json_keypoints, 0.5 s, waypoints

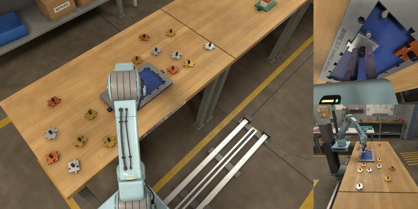R 473 -326 40, -1 0 -100, 67 74 0, 13. Base. Camera -115 69 1060, 39 -38 -84, -69 -72 1
{"arm": {"points": [474.3, -326.9, 160.2, 462.2, -338.7, 40.3, 484.6, -314.2, 40.2]}, "base": [0.0, 0.0, 0.000]}

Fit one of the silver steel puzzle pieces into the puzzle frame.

{"arm": {"points": [474.1, -326.7, 157.3, 466.4, -333.7, 37.3, 479.9, -318.9, 37.3]}}
